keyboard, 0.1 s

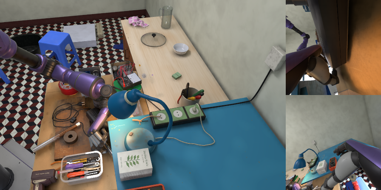R -297 720 132, 29 45 84, 96 -17 -24, 168, tips 26 -19 216, 37 182 218, 7 183 219, -22 184 213, -49 181 180. L -170 1124 600, 50 53 -69, 82 -1 58, 4, tips 29 -60 195, 31 -103 198, 11 -79 109, -18 -76 98, -39 -73 89. Camera 1142, 1 74 68, 100 -2 0

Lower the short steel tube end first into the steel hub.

L> x4
